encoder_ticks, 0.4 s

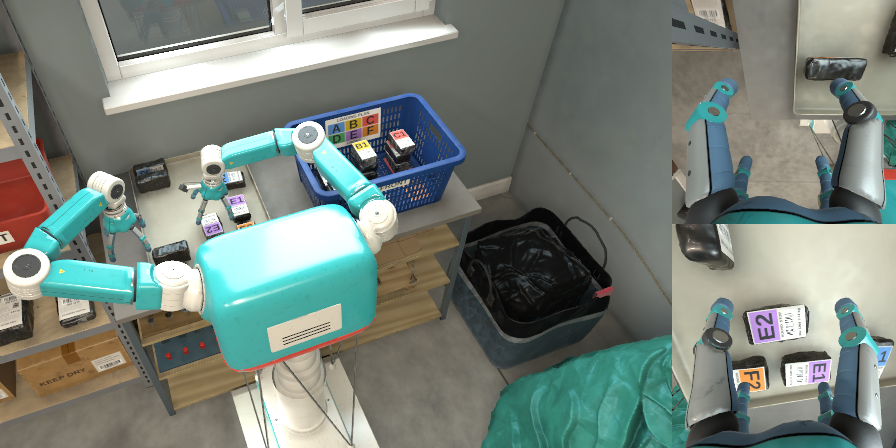R joints 110 13 -89 71 -78 69 -51, 468 108 120, 13 14 -98, 65 -76 -2, 126, tips 0 -73 124, 73 0 123, 0 73 123, -73 0 123. L joints 90 99 -70 127 -70 91 4, 346 368 202, 0 1 -100, 70 -71 -1, 122, tips 0 68 123, 68 0 123, 0 -68 123, -68 0 123. Torso joints 336. Base. Camera -848 212 1447, 62 -25 -75, -37 -93 0
3297,2194,1040,2861,1165,2834,1464,126,0,-73,124,73,0,123,0,73,123,-73,0,123,3072,3176,1253,3497,1257,3078,2090,122,0,68,123,68,0,123,0,-68,123,-68,0,123,336,0,0,2048

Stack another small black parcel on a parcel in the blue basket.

3287,2157,1041,2815,1157,2830,1396,126,0,-73,124,73,0,123,0,73,123,-73,0,123,3071,3176,1253,3497,1257,3078,2089,123,0,68,123,68,0,123,0,-68,123,-68,0,123,336,0,0,2048
